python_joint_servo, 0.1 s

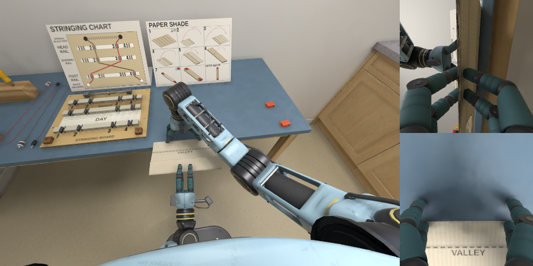R joints 41 -11 -35 71 14 -108 130, 504 8 873, 3 0 -100, -4 -100 0, 112, tips 19 -66 131, 19 66 131, -19 66 131, -19 -67 131. L joints -19 14 -56 96 60 59 -66, 358 12 872, 98 -9 17, 17 -1 -99, 0, tips 18 3 125, 19 -13 128, -19 -13 129, -19 1 129. Torso joints 716. Base. Camera 123 -9 1407, 58 -8 -81, -13 -99 0
right.servo_j([0.708, -0.184, -0.606, 1.235, 0.251, -1.886, 2.275])
right.gripper.move(0.112)
right.move_thumb(0.019, -0.066, 0.131)
right.move_index(0.019, 0.066, 0.131)
right.move_middle(-0.019, 0.066, 0.131)
right.move_ring(-0.019, -0.067, 0.131)
left.servo_j([-0.324, 0.244, -0.981, 1.681, 1.052, 1.028, -1.147])
left.gripper.move(0.000)
left.move_thumb(0.018, 0.003, 0.125)
left.move_index(0.019, -0.013, 0.128)
left.move_middle(-0.019, -0.013, 0.129)
left.move_ring(-0.019, 0.001, 0.129)
torso.move(0.716)
base.move(0.000, 0.000, 0.000)

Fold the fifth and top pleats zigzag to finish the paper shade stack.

right.servo_j([0.700, -0.181, -0.611, 1.229, 0.246, -1.872, 2.276])
right.move_ring(-0.019, -0.062, 0.133)
left.servo_j([-0.306, 0.237, -0.951, 1.743, 1.069, 0.969, -1.203])
left.move_thumb(0.018, 0.001, 0.125)
left.move_index(0.019, 0.003, 0.120)
left.move_middle(-0.019, 0.003, 0.121)
left.move_ring(-0.019, -0.019, 0.116)
